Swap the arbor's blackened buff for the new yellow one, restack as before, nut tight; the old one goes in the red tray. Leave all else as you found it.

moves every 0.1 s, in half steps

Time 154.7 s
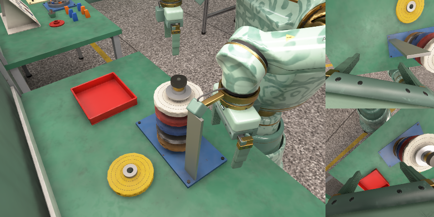C544 R505592422501600500518500402110e503537495 L530602328499600499482500598110e595525305

R500498500500500500496 L502498501500500500495
R495498506501508496500 L506492505500506500500
R488498516501522488492 L514482511500514500491
R480498522500536480500 L524470519500534500500
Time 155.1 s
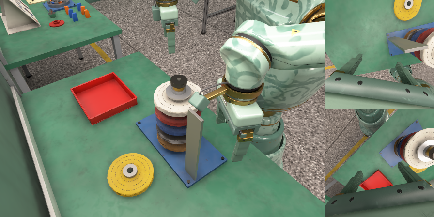C544 R503592424507600500506500400100e503538496 L532599329499600499491500600096e597525305

R475496529498546473494 L530460526500560500492
R472494529498550470500 L533456529498578499500
R472492529495550471494 L533458526498588499494e521524489
R471492528491550473500 L530462523501592498500e517530485
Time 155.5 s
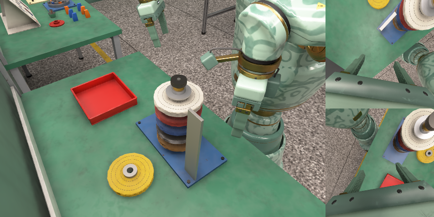C544 R496590431528595490468499405088e502543503 L539590335499600499549501587082e603528303

R466494527490550474494 L528466522501594498495e511526489
R463494527487550475500 L527468521498594499500e505522491
R462494529484550475494 L524470519498594499495
R461494530482552478500 L522472517501594498500
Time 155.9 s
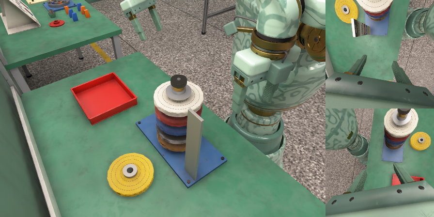C544 R488589437538586467434500425076e503551515 L544583340499600499595501532072e605534301

R461494530480552480494 L520474516501592498496
R464494530476550481500 L519476515501588498500
R461494530474550485496 L519478515501586498500e515472514
R465496528477546487500 L516482512501572498500e529442531
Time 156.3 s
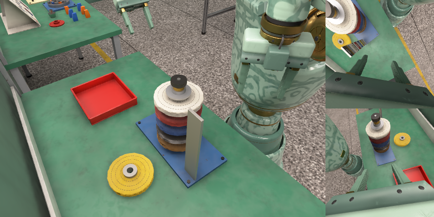C544 R479587443531573439411500455066e508561529 L548578343500600500595500467068e606533301

R473496525481538492500 L511486509500550500500e533438536
R483496515487524495500 L508492503500528500500e522458527
L503498500500510500497e509484512
L500500497500502500497
